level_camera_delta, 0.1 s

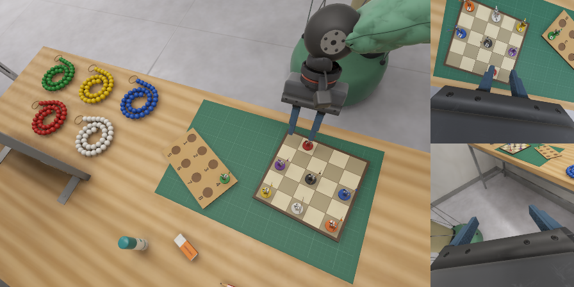R -126 463 909, 41 52 -75, -85 -9 -52, 110. L 95 524 257, -18 90 -40, -91 0 41, 33. Camera 607, -17 89 42, 98 19 0

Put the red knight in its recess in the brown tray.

R500500500 L524508509500498499500
